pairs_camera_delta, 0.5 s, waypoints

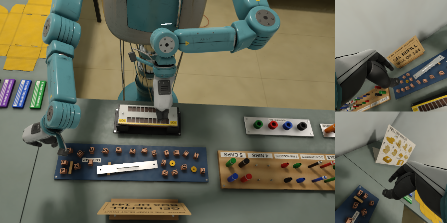R -392 106 793, -10 45 89, -100 -5 -9, 17, tips 15 24 124, 15 68 125, 6 44 74. L -27 1 768, -10 45 89, -15 -89 43, 17, tips 15 -24 124, 15 -69 125, 6 -44 74. Base. Camera 1017, 10 -45 -89

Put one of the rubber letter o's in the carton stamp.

R: position x=+0 y=+0 z=+0 grip=-3 thumb thumb_x=+0 thumb_y=+3 thumb_z=-1 index index_x=+0 index_y=-3 index_z=-1 middle middle_x=+0 middle_y=+0 middle_z=+0 | L: position x=-4 y=+44 z=+44 rotation rx=+0.3 ry=-2.1 rz=-3.9 grip=-3 thumb thumb_x=+0 thumb_y=-3 thumb_z=-1 index index_x=+0 index_y=+3 index_z=-1 middle middle_x=+0 middle_y=+0 middle_z=+0
